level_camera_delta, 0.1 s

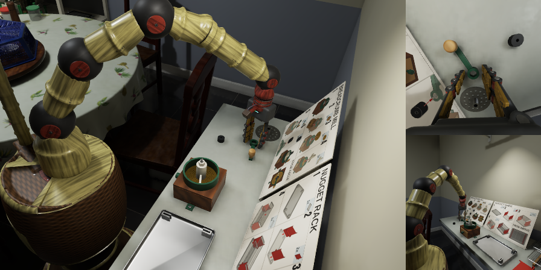R 235 798 890, 0 100 0, -71 0 70, 46. Base. Camera 1682, 3 66 75, 100 -5 0

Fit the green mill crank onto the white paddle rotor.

R500500500500500500500
